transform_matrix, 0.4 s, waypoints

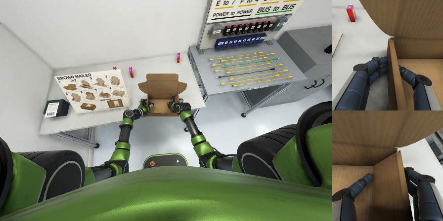R 568 -129 811, 65 -27 -71, -8 -95 29, 47, tips 0 -42 145, 12 25 146, -12 19 147. L 586 101 812, 83 -17 -53, -20 -98 1, 4, tips 0 16 142, 12 -6 147, -12 -5 148. Base. Camera 92 -5 1678, 42 -4 -91, -8 -100 0
right matrix: 0.755 -0.076 0.651 0.568 0.134 -0.954 -0.267 -0.129 0.641 0.289 -0.711 0.811; gripper: 0.047; thumb: 0.000 -0.042 0.145; index: 0.012 0.025 0.146; middle: -0.012 0.019 0.147
left matrix: 0.523 -0.198 0.829 0.586 -0.094 -0.980 -0.174 0.101 0.847 0.013 -0.531 0.812; gripper: 0.004; thumb: 0.000 0.016 0.142; index: 0.012 -0.006 0.147; middle: -0.012 -0.005 0.148
base: 0.000 0.000 0.000

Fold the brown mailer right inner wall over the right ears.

right matrix: 0.745 -0.079 0.662 0.568 0.073 -0.977 -0.199 -0.134 0.663 0.197 -0.723 0.810; gripper: 0.000; thumb: 0.000 -0.010 0.137; index: 0.012 0.003 0.139; middle: -0.012 -0.002 0.137
left matrix: 0.514 -0.199 0.834 0.586 -0.092 -0.980 -0.177 0.101 0.853 0.014 -0.522 0.812; gripper: 0.000; thumb: 0.000 -0.006 0.132; index: 0.012 0.013 0.137; middle: -0.012 0.018 0.136
